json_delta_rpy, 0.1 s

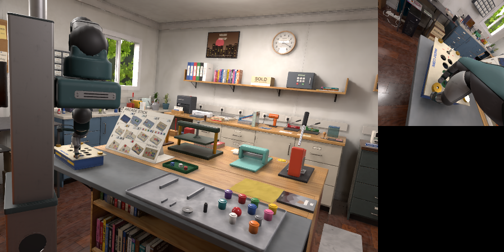R 108 388 79, 0 0 -100, 16 99 0, 17, tips 15 25 124, 15 70 125, 6 43 74. Base. Camera -138 -836 452, 58 80 -16, 82 -57 9

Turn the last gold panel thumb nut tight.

{"arm": {"position": {"x": -7.3, "y": -1.4, "z": -0.1}, "rotation": {"roll": 0.0, "pitch": 0.1, "yaw": 1.0}, "grip": 0.18}}
